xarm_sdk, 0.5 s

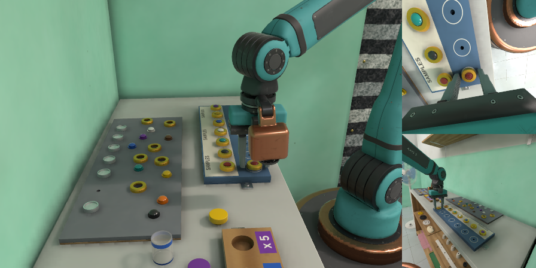R 397 255 34, 0 0 -100, -98 -18 0, 41. Camera 401 948 414, 14 -90 -42, -99 -15 -2
arm.set_servo_cartesian([396.9, 255.4, 34.4, 179.9, -0.1, -79.4])
arm.set_gripper_position(320)

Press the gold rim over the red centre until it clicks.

arm.set_servo_cartesian([397.8, 255.0, 45.9, 180.0, -0.1, -79.4])
